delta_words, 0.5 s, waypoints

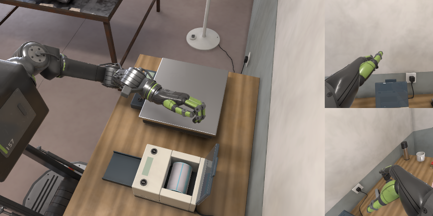R -168 587 69, 83 49 26, 27 5 -96, 96, tips 15 -12 123, 21 106 124, 4 106 125, -13 107 122, -28 104 102. L 69 688 420, 41 59 -70, -83 56 -2, 0, tips 64 -96 80, 23 -81 105, 5 -84 111, -13 -79 105, -31 -68 91. Camera 1003, -1 81 58, 100 1 0

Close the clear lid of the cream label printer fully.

R right 0 tipaway 0 L right 67 down 61 near 87 tipaway 20 cw 12 tipright 16t499500500i500500500m500500500l500500500
